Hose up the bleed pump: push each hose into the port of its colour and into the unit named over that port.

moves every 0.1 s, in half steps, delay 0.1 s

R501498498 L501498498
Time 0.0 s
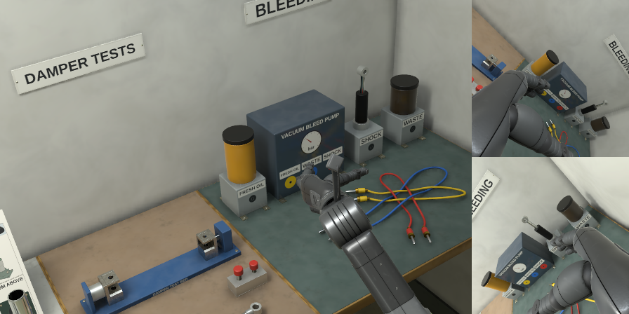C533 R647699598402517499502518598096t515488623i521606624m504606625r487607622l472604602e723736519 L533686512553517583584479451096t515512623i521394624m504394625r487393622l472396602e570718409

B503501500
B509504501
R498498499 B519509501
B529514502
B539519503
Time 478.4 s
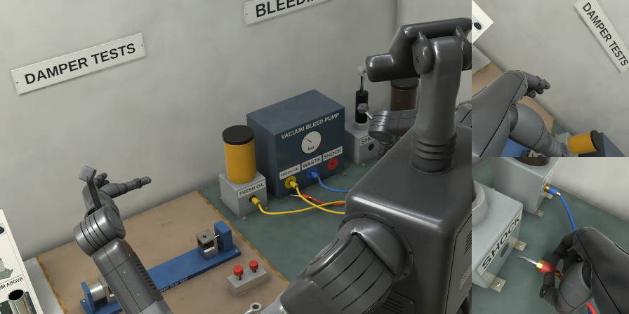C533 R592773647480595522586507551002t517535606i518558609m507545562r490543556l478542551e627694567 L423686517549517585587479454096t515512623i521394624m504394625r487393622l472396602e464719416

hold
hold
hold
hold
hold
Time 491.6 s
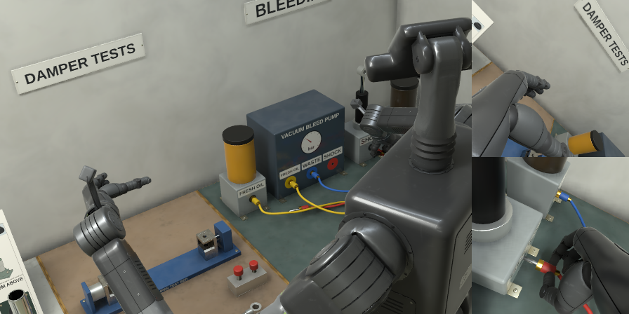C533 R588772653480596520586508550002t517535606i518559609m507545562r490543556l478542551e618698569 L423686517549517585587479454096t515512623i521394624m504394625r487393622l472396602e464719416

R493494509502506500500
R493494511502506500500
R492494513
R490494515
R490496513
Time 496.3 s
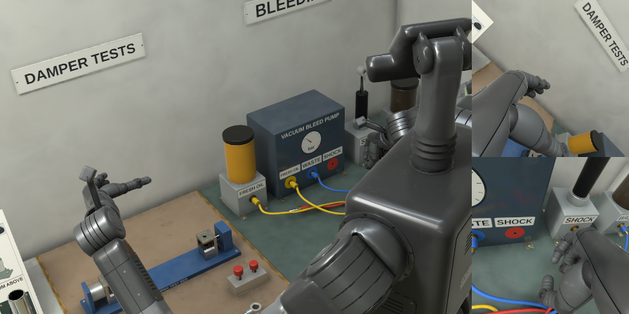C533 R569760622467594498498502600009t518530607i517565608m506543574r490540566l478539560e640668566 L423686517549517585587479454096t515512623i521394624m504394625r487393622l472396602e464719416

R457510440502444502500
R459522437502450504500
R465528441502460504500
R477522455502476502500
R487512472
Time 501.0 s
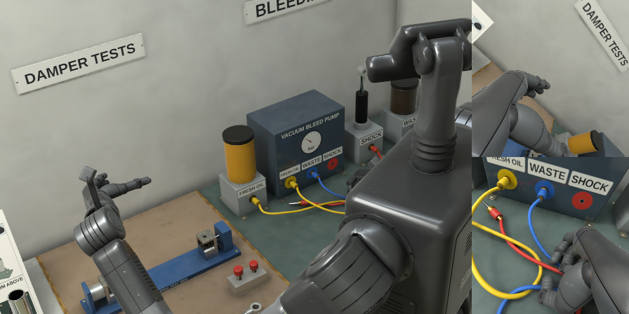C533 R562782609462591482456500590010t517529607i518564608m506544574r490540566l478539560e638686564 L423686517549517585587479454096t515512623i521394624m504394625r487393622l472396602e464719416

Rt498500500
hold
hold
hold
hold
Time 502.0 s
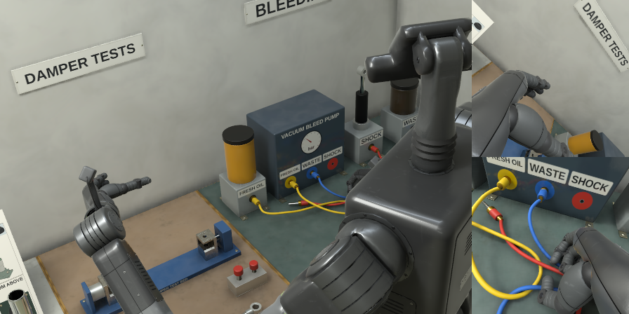C533 R562782609462591482456500590010t517529607i518564608m506544574r490540566l478539560e638686564 L423686517549517585587479454096t515512623i521394624m504394625r487393622l472396602e464719416

hold
hold
Rt499500500
hold
hold
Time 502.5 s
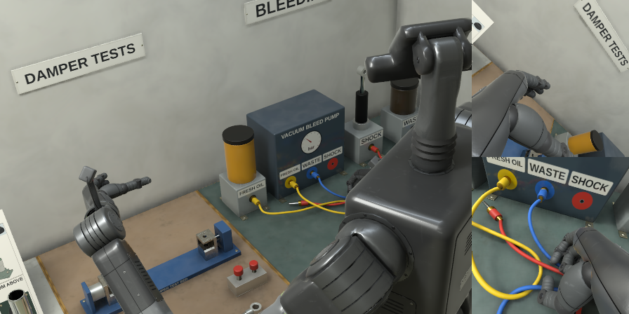C533 R562782609462591482456500590010t517529606i518564608m506544574r490540566l478539560e638686564 L423686517549517585587479454096t515512623i521394624m504394625r487393622l472396602e464719416

hold
Rt499501501
Ri499501501
hold
hold
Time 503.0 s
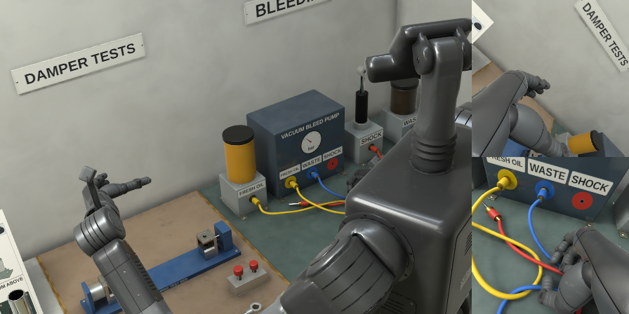C533 R562782609462591482456500590009t517530607i518565608m506544574r490540566l478539560e638686564 L423686517549517585587479454096t515512623i521394624m504394625r487393622l472396602e464719416

Rt499500500
hold
hold
hold
hold
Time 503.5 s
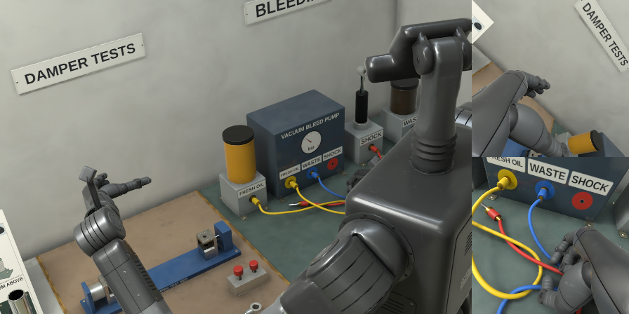C533 R562782609462591482456500590009t517530606i518565608m506544574r490540566l478539560e638686564 L423686517549517585587479454096t515512623i521394624m504394625r487393622l472396602e464719416

hold
hold
hold
hold
hold
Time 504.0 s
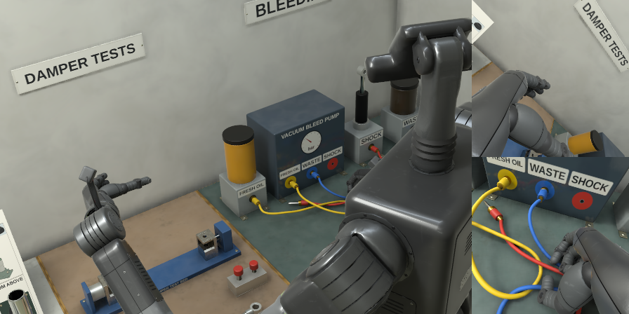C533 R562782609462591482456500590009t517530606i518565608m506544574r490540566l478539560e638686564 L423686517549517585587479454096t515512623i521394624m504394625r487393622l472396602e464719416

hold
hold
hold
hold
Rt499499500
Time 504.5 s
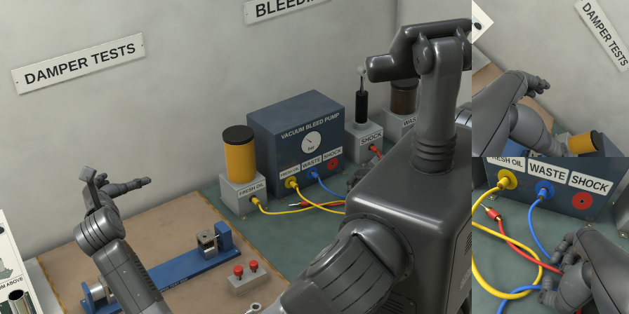C533 R562782609462591482456500590009t517530606i518565608m506544574r490540566l478539560e638686564 L423686517549517585587479454096t515512623i521394624m504394625r487393622l472396602e464719416

hold
hold
Rt499500501
hold
hold
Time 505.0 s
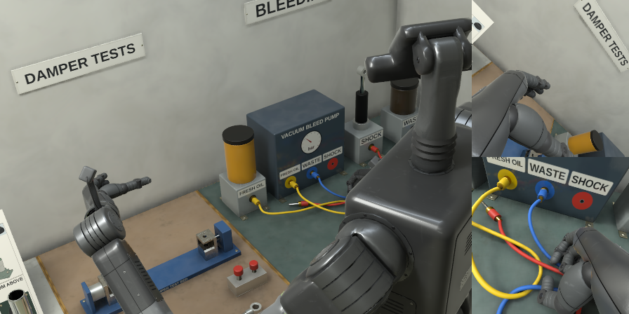C533 R562782609462591482456500590010t517529607i518565608m506544574r490540566l478539560e638686564 L423686517549517585587479454096t515512623i521394624m504394625r487393622l472396602e464719416

hold
hold
hold
hold
hold
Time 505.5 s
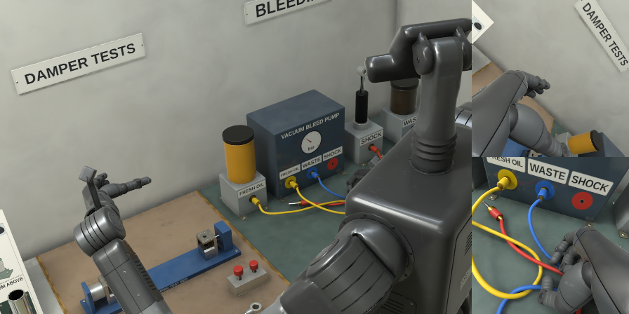C533 R562782609462591482456500590010t517529607i518565608m506544574r490540566l478539560e638686564 L423686517549517585587479454096t515512623i521394624m504394625r487393622l472396602e464719416

Ri499500502
Rt499500500
hold
hold
hold
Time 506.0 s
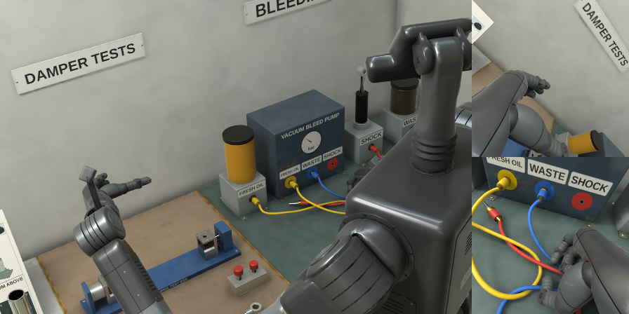C533 R562782609462591482456500590010t518529607i517564609m506544574r490540566l478539560e638686564 L423686517549517585587479454096t515512623i521394624m504394625r487393622l472396602e464719416

Ri500501500
hold
hold
hold
Ri499501501
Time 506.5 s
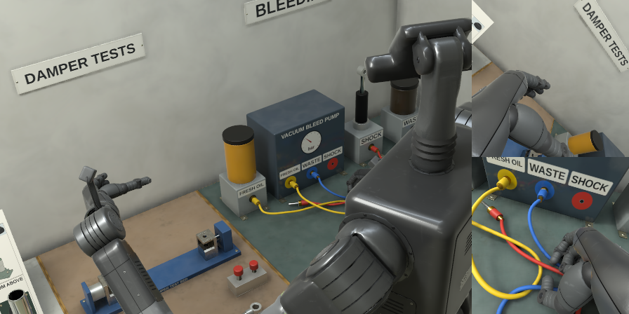C533 R562782609462591482456500590010t518529606i518564608m506544574r490540566l478539560e638686564 L423686517549517585587479454096t515512623i521394624m504394625r487393622l472396602e464719416

hold
hold
hold
hold
hold
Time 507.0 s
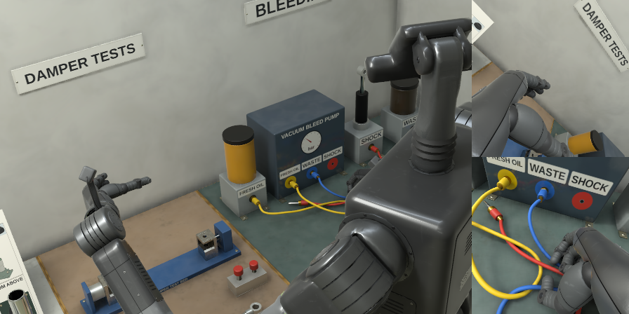C533 R562782609462591482456500590010t518529606i518564608m506544574r490540566l478539560e638686564 L423686517549517585587479454096t515512623i521394624m504394625r487393622l472396602e464719416

hold
hold
hold
hold
hold
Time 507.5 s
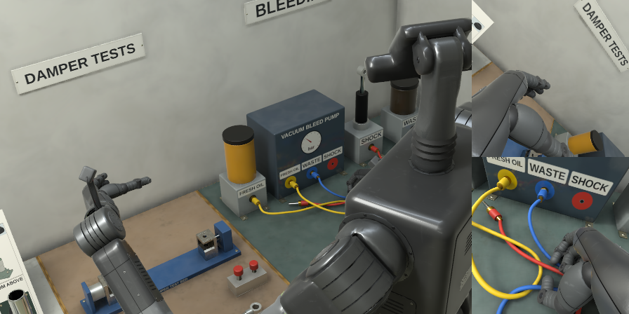C533 R562782609462591482456500590010t518529606i518564608m506544574r490540566l478539560e638686564 L423686517549517585587479454096t515512623i521394624m504394625r487393622l472396602e464719416

hold
hold
hold
hold
hold
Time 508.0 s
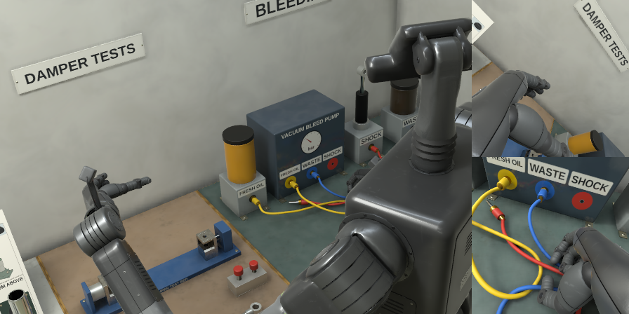C533 R562782609462591482456500590010t518529606i518564608m506544574r490540566l478539560e638686564 L423686517549517585587479454096t515512623i521394624m504394625r487393622l472396602e464719416

hold
hold
hold
hold
hold
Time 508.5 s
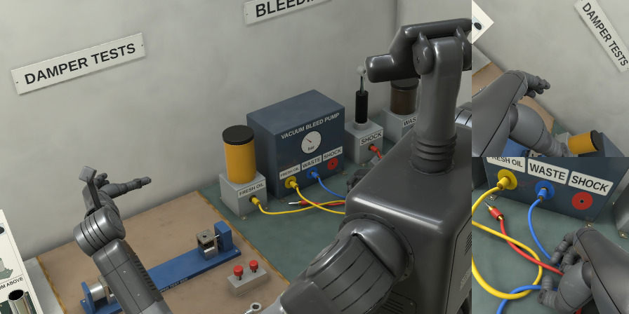C533 R562782609462591482456500590010t518529606i518564608m506544574r490540566l478539560e638686564 L423686517549517585587479454096t515512623i521394624m504394625r487393622l472396602e464719416

Ri499502500
Rt498501499
hold
Ri499501501
Rt499500500
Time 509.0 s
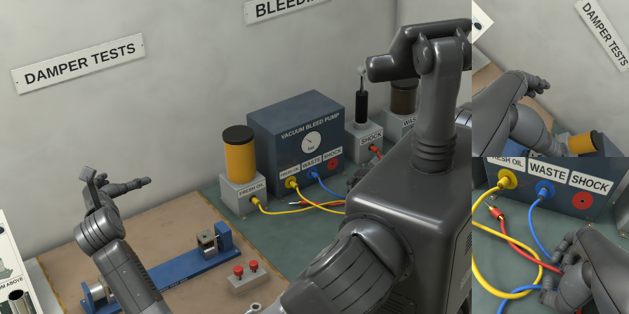C533 R562782609462591481456500590009t517530606i518565607m506544574r490540566l478539560e638686564 L423686517549517585587479454096t515512623i521394624m504394625r487393622l472396602e464719416

Rt499500501
hold
Rt499500501
Ri499500502
hold
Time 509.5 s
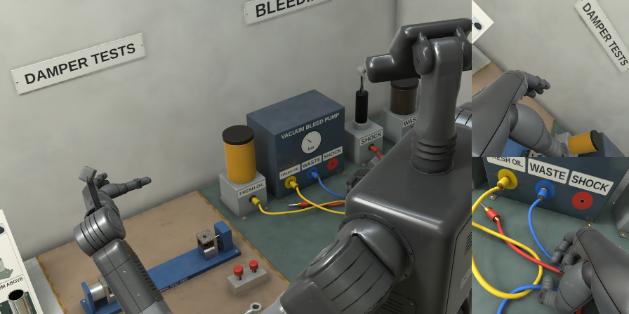C533 R562782609462591482456500590009t517530606i518565607m506544574r490540566l478539560e638686564 L423686517549517585587479454096t515512623i521394624m504394625r487393622l472396602e464719416

hold
Rt499500500
hold
hold
hold
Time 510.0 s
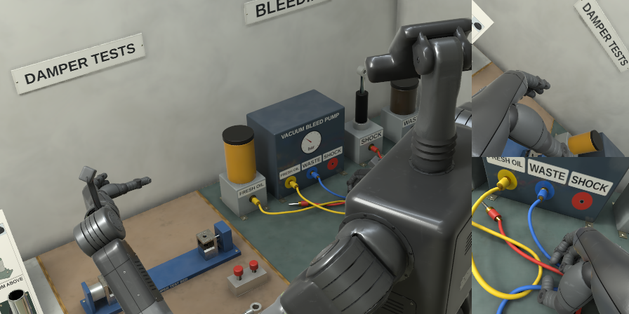C533 R562782609462591482456500590009t517530606i517564608m506544574r490540566l478539560e638686564 L423686517549517585587479454096t515512623i521394624m504394625r487393622l472396602e464719416

hold
hold
hold
Ri500501500
hold
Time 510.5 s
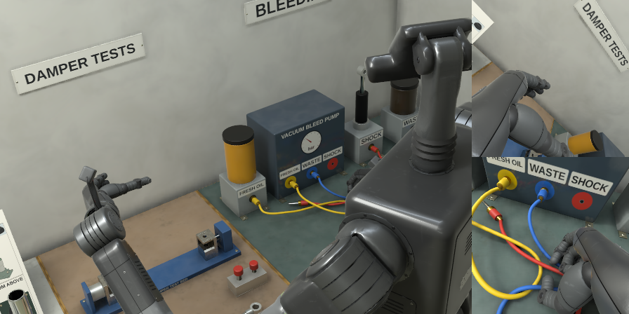C533 R562782609462591482456500590009t518530606i518564608m506544574r490540566l478539560e638686564 L423686517549517585587479454096t515512623i521394624m504394625r487393622l472396602e464719416

Rt499499500
Ri499501501
hold
Rt499500501
hold
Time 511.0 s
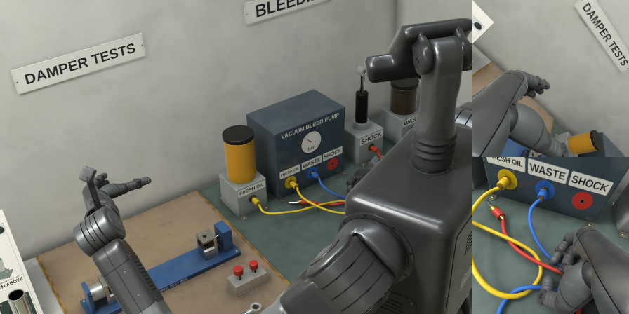C533 R562782609462591482456500590010t517529606i518565608m506544574r490540566l478539560e638686564 L423686517549517585587479454096t515512623i521394624m504394625r487393622l472396602e464719416

hold
hold
hold
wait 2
Rt499504500i500497501
Rt500505500i501495500
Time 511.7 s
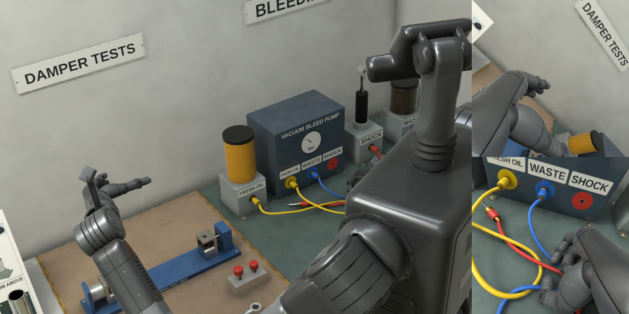C533 R562782609462591482456500590010t517529607i518565608m506544574r490540566l478539560e638686564 L423686517549517585587479454096t515512623i521394624m504394625r487393622l472396602e464719416

hold
Ri500500499
hold
R500504496t499502500
Rt499503500
hold
Ri500501501
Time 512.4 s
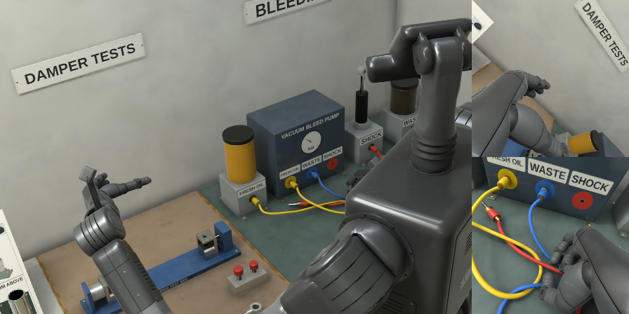C533 R562782609462591481456500590004t518535607i518564607m506544574r490540566l478539560e638686564 L423686517549517585587479454096t515512623i521394624m504394625r487393622l472396602e464719416

Rt500503499
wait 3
Rt499502500
Rt500500499i500498500m500500499
Rt500505497i501493498m500500497r500500497l501501498
Rt500509494i501490495
Rt500510495i501490496m500500497r500500497l501501497
Ri501493497m500500497r500500497
Rt500506498m500500497r500500497l500500498
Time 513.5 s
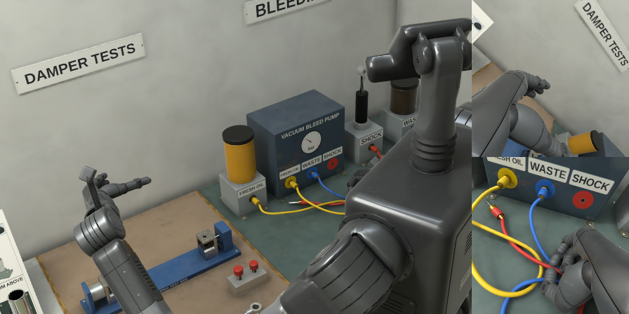C533 R562782609462591481456500590000t519540603i519557605m506544570r490540562l479540556e638686564 L423686517549517585587479454096t515512623i521394624m504394625r487393622l472396602e464719416

Rt500507497m500500497r500500497l500500498
Ri501493497m500500497r500500497l500500498
Rt500508497i501492497m500500497l500501498
Rm500500497r500501498l500501498
Ri502491496m500500497r500501498l500501498
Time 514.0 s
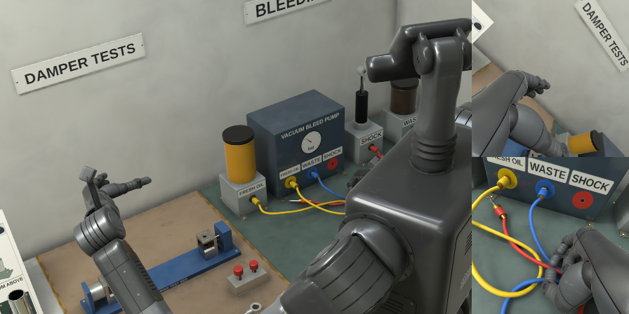C533 R562782609462591481456500590000t518541604i519557606m506544566r490540559l478541553e638686564 L423686517549517585587479454096t515512623i521394624m504394625r487393622l472396602e464719416

Rt501509496m500501498l500501498
Rr499501499
Ri501491495m500501499
Rt500509495r500501499
Rr500502499
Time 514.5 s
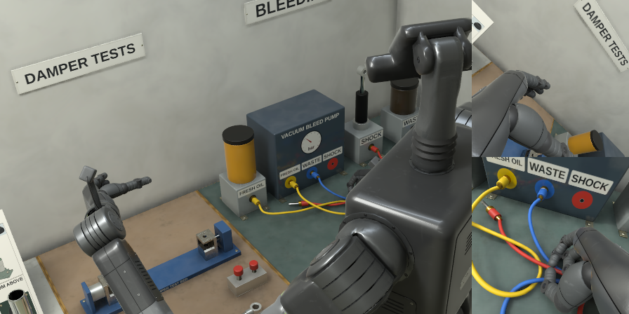C533 R562782609462591481456500590000t519541605i519557607m506545563r490542557l478542551e638686564 L423686517549517585587479454096t515512623i521394624m504394625r487393622l472396602e464719416

hold
hold
hold
hold
hold
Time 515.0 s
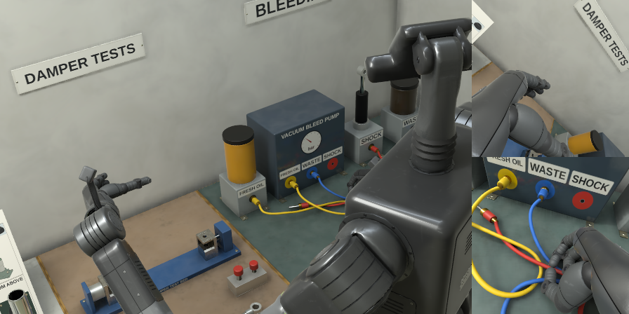C533 R562782609462591481456500590000t518541605i519557607m506545563r490543556l478542551e638686564 L423686517549517585587479454096t515512623i521394624m504394625r487393622l472396602e464719416

hold
hold
hold
hold
hold
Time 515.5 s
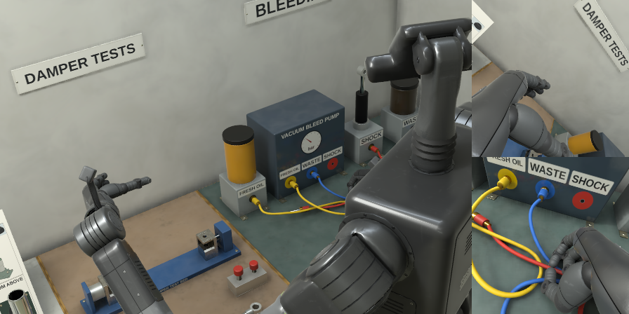C533 R562782609462591481456500590000t518541605i519557607m506545563r490543556l478542551e638686564 L423686517549517585587479454096t515512623i521394624m504394625r487393622l472396602e464719416

hold
hold
hold
hold
hold
